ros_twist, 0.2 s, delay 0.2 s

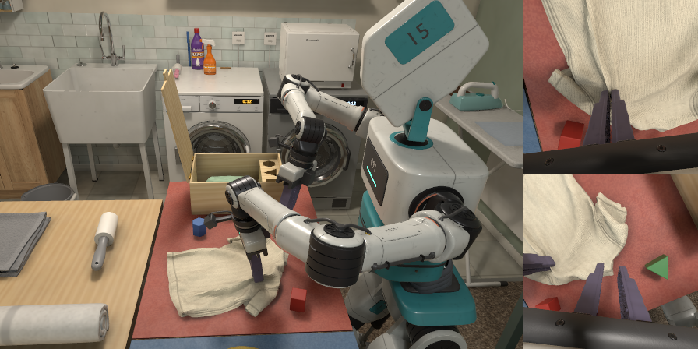R 364 -17 116, 21 8 -98, -54 -82 -18, 23. L 431 129 39, -15 -4 -99, 26 -96 0, 4. Base. Camera 446 893 773, -2 -87 -50, -100 0 3

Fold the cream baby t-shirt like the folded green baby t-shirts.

right_twist: {linear: {x: -0.017, y: 0.015, z: 0.004}, angular: {x: -0.11, y: 0.00, z: 0.70}}
right_gripper: {position: 0.023}
left_twist: {linear: {x: 0.002, y: 0.001, z: 0.029}, angular: {x: -0.03, y: 0.16, z: -0.04}}
left_gripper: {position: 0.005}
cmd_vel: {linear: {x: 0.000, y: 0.000}, angular: {z: 0.00}}
